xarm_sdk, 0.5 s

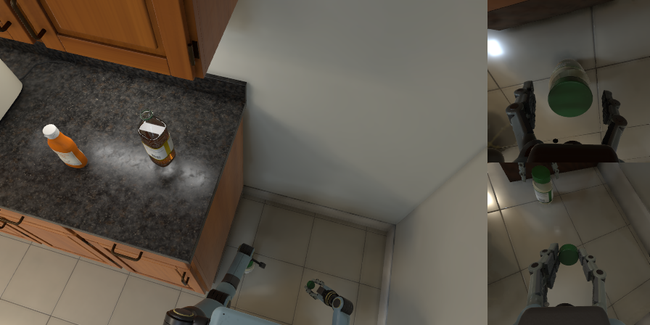R 495 -194 242, 37 52 -77, 91 -37 18, 35. L 544 140 108, 3 0 -100, 97 -25 3, 104. Camera 122 27 2039, 45 13 -88, 28 -96 0
right.set_servo_cartesian([495.5, -194.4, 242.2, 166.9, -37.7, 75.8])
right.set_gripper_position(286)
left.set_servo_cartesian([544.4, 139.8, 108.1, 178.3, -0.4, 75.5])
left.set_gripper_position(849)

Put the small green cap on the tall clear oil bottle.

right.set_gripper_position(195)
left.set_servo_cartesian([544.8, 139.6, 108.1, 178.3, -0.4, 75.5])
left.set_gripper_position(460)
